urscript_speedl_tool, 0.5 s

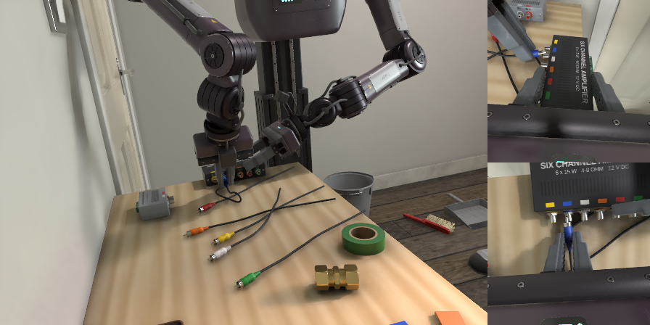R -72 290 761, -10 90 42, 97 -1 24, 9. L -27 279 843, -89 40 -21, -23 0 97, 59. Camera 317, -4 32 95, 99 11 0

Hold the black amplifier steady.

speedl(in_tool([0.025, -0.002, 0.011, -0.01, 0.00, 0.01]), a=5) # right
rq_move(254) # right
speedl(in_tool([0.000, 0.000, -0.001, 0.00, 0.00, 0.00]), a=5) # left
rq_move(141) # left
